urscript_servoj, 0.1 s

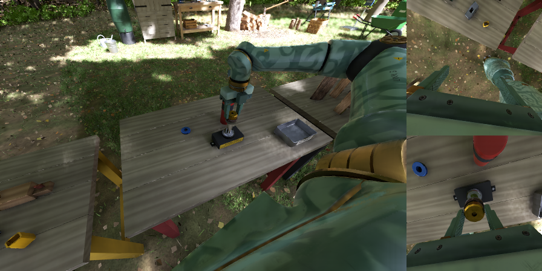R joints 124 72 -119 108 -115 98 -164, 449 -394 168, -1 0 -100, -20 -98 0, 45. L joints 125 -8 64 97 -2 149 18, 332 482 447, 0 0 -100, 0 -100 0, 110. Torso joints 282. Base. Head -34 49. Camera 153 -45 534, 54 -37 -75, -56 -83 0
servoj([2.1576, 1.2505, -2.0844, 1.8901, -2.0091, 1.7150, -2.8654]) # right
rq_move(150) # right
servoj([2.1889, -0.1429, 1.1233, 1.6863, -0.0435, 2.6007, 0.3143]) # left
rq_move(0) # left
set_torso([0.282])
set_base([0.000, 0.000, 0.0000])
set_head([-0.6000, 0.8514])

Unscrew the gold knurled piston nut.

servoj([2.1573, 1.2492, -2.0833, 1.8906, -2.0081, 1.7156, -2.8632]) # right
rq_move(121) # right
set_base([0.000, 0.000, -0.0002])
